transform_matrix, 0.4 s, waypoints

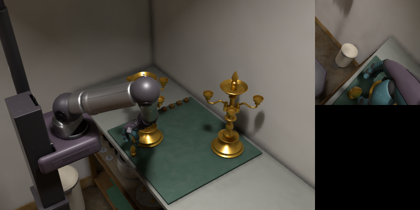R 337 43 104, -1 0 -100, -27 96 0, 42, tips 15 18 124, 24 75 126, 7 75 126, -10 41 66, -21 39 60. Base. Camera -223 -1135 1258, 42 69 -59, 84 -53 -3
matrix: -0.964 -0.267 -0.006 0.337 -0.267 0.964 0.004 0.043 0.004 0.005 -1.000 0.104; gripper: 0.042; thumb: 0.015 0.018 0.124; index: 0.024 0.075 0.126; middle: 0.007 0.075 0.126; ring: -0.010 0.041 0.066; little: -0.021 0.039 0.060
base: 0.000 0.000 0.000

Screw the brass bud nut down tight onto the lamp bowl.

matrix: -0.964 -0.267 -0.001 0.338 -0.267 0.964 -0.003 0.043 0.002 -0.003 -1.000 0.028; gripper: 0.043; middle: 0.007 0.075 0.125; ring: -0.010 0.041 0.065
